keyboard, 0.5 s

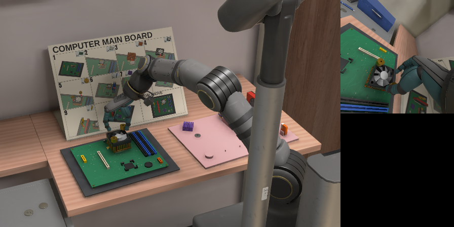R -149 886 1360, 1 100 0, -100 1 -7, 26, tips 13 11 105, 12 62 106, 6 37 62. Base. Camera 1831, 1 52 85, 100 -1 0

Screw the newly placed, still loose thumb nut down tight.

> a10 w15 x9 thumb -1 4 0
